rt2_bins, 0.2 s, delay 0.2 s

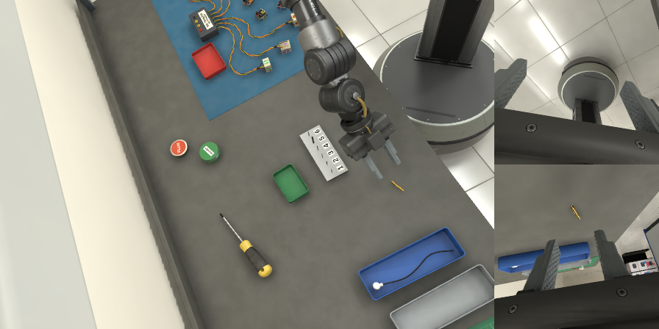R 706 -93 68, 35 57 -74, -83 56 4, 42. L 584 245 224, 0 0 -100, 0 -100 0, 110. Camera 1055 -70 984, -26 -34 -90, -34 91 -24

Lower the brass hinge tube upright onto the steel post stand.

0 129 129 126 129 125 133 158 128 128 128 128 128 128 0
